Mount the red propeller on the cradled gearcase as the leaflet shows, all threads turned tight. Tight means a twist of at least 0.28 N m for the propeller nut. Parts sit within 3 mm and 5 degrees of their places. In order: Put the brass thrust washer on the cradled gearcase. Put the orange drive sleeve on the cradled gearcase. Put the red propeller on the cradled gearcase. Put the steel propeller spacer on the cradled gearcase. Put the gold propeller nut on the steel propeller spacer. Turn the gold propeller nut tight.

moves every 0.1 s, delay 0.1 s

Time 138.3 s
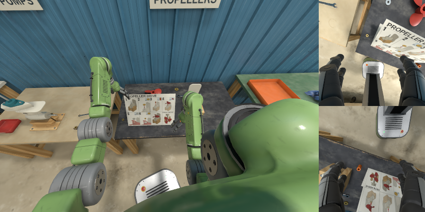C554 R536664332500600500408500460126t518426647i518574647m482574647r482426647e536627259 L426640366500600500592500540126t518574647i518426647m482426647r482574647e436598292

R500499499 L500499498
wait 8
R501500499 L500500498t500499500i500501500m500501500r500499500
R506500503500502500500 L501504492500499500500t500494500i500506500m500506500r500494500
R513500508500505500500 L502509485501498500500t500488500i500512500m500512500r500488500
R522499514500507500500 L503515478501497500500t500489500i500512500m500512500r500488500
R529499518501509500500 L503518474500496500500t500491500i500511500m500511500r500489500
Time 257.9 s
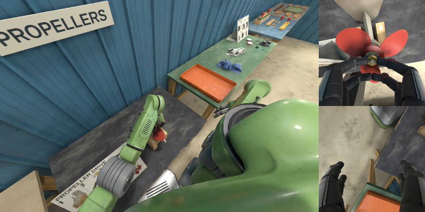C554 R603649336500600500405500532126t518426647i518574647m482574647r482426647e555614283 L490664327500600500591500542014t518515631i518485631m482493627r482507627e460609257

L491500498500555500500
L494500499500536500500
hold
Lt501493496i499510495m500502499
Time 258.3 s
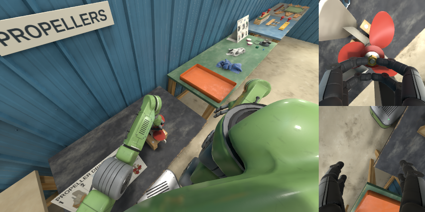C554 R603649337500600500405500532126t518426647i518574647m482574647r482426647e555614283 L488664327500600500598500480014t518515631i518485631m482493627r482506627e459606255

hold
Lt500495497i499508496
Lt500498499i500503499m500501500r500499500
Lt500501500i500499500m500499500r500501500
L500499498500498500500t500502500i500499500m500498500
L501499498500492500500t500502500i500498500m500498500r500502500
L504499499500473500500t500502500i500498500m500497500r500503500
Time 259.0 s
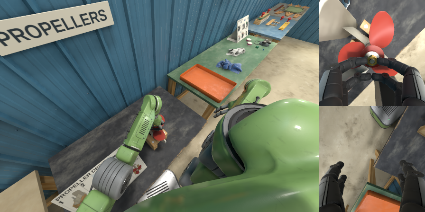C554 R603649337500600500405500532126t518426647i518574647m482574647r482426647e555614283 L488664327500600500599500485018t518517631i518483631m482492627r482508627e459607255

L507499500500453500500t500504500i500495500m500493501r500508501
L508500501500443500500t500502500i500497499m500491502r500509502
L508500502500440500500i500499499m500492502r500508502
L507499504500440500500m500495502r500505502
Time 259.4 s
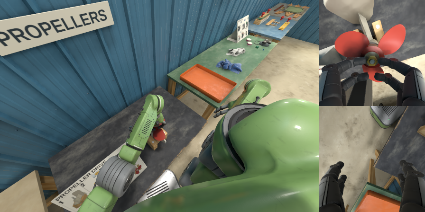C554 R603649337500600500405500532126t518426647i518574647m482574647r482426647e555614283 L491664328500600500583500556024t519520631i518480631m482484629r482516629e461610257

L505499505501440500500r500503502
L503499506501440500500m500498501r500502501
L502499507500440500500
L500499508500440500500
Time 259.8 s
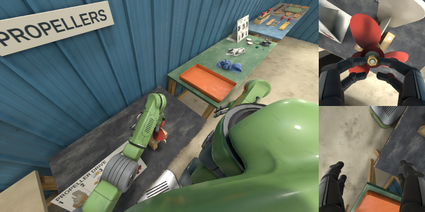C554 R603649336500600500405500532126t518426647i518574647m482574647r482426647e555614283 L493664331500600500511500599024t519520631i518480630m482481630r482519630e462614261

L498500508500440500500
L496500507500440500500
L494499506500440500500
L493499504501440500500
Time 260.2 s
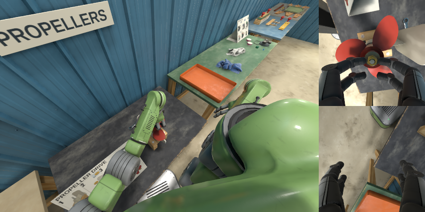C554 R603649336500600500405500532126t518426647i518574647m482574647r482426647e555614283 L492664334500600500431500572024t519520631i518480630m482480630r482519630e463617264

L492499503501440500500
L491499501500440500500e497505504
L490499500500440500500e497503501
L490499498500440500500e497505499
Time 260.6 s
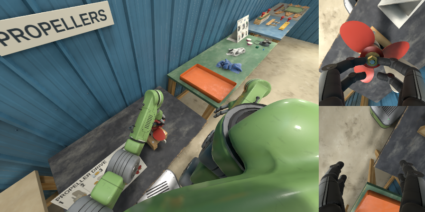C554 R603648336500600500405500532126t518426647i518574647m482574647r482426647e555614283 L488663336500600500400500494024t519520631i518480630m482480630r482519630e462619265

L491500496500441500500
L492500494500440500500
L493499493500440500500
L494499491500440500500
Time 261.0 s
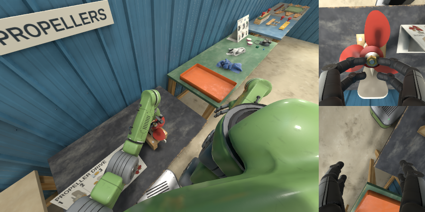C554 R603648336500600500405500532126t518426647i518574647m482574647r482426647e555613283 L485663334500600500432500427024t519520631i518480630m482480630r482519630e461621265

L496499490500440500500e498505494
L498500490500441500500e498502493
L500499490500444500500e499502493
L500500493500464500500e500503496
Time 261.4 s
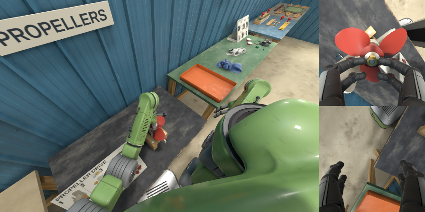C554 R603648336500600500405500532126t518426647i518574647m482574647r482426647e555614283 L484663330500600500520500402024t519520631i518480630m482480630r482519630e459625261

L500499497500486500500e501501499
hold
hold
Lt500496500i500503500m500502500r500497500
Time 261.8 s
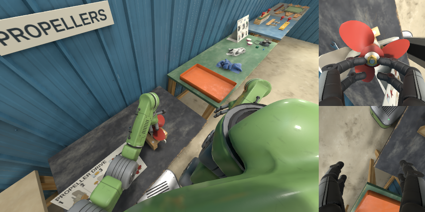C554 R603648336500600500405500532126t518426647i518574647m482574647r482426647e555614283 L484663330500600500532500405024t519520631i518480630m482480630r482519630e459625261

Lt500494500i500505500m500505500r500495500
hold
L499500498500502500500t500501500i500505500m500505500r500495500
L499500499500506500500i500501500m500502500r500499500
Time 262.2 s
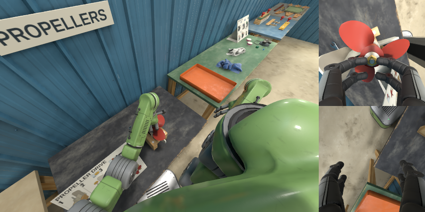C554 R603648336500600500405500532126t518426647i518574647m482574647r482426647e555614283 L484663330500600500532500405016t519516631i518483631m482485630r482515630e459625261

L499500501500513500500t500498498i500505497m500503498r500496498
L499499503500531500500t500494497i500510495m500507496r500493496
L500499505500547500500t500492496i500513493m500510494r500490494
L502499507500555500500
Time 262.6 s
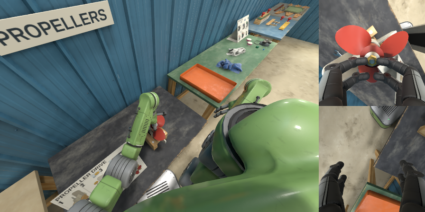C554 R604648336500600500405500532126t518426647i518574647m482574647r482426647e555614283 L484663332500600499490499400015t519515630i518485630m482491627r482508627e460623262

L503499506500556500500t500491496i500514493m500506498r500494497
L504499505501557500500r500495499
L506499504501557499500
L507499503500557499500r500495498
